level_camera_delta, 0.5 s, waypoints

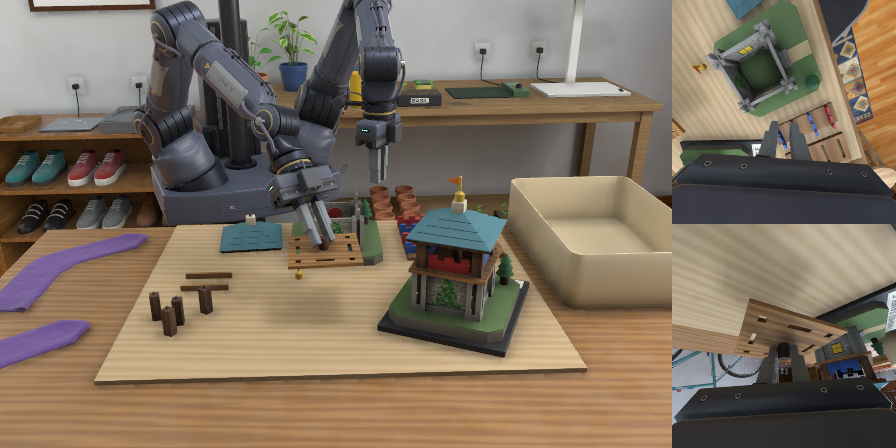R -32 448 1015, 36 76 -53, 83 0 56, 17. L 79 419 1259, 0 100 0, 50 0 87, 16. Base. Camera 588, -1 38 92, 100 2 0

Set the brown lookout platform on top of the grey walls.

R513463632500504500484 L581521510500442500500 B500500500
